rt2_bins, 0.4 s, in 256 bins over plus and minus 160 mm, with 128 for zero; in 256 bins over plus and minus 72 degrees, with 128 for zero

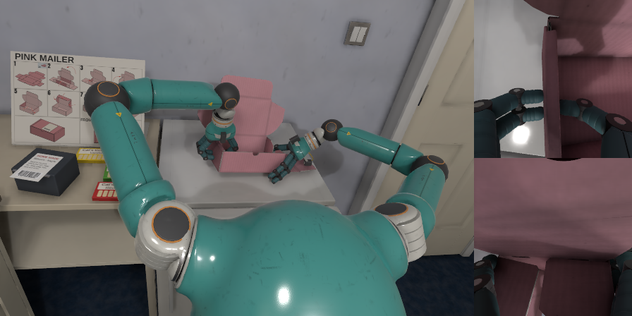R 544 -92 21, 4 80 -60, -100 5 1, 126, tips 0 -84 141, 12 81 143, -12 79 144. L 524 92 62, 21 2 -98, 10 -99 0, 14, tips 0 14 126, 12 -18 129, -12 -17 128. Base. Camera -311 214 627, 81 -18 -55, -15 -98 11

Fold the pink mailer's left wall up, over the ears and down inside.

0 128 128 128 128 128 128 0 128 129 129 128 128 128 128 129 127 130 139 106 129 117 128 255 128 127 129 128 129 128 128 130 128 128 128 128
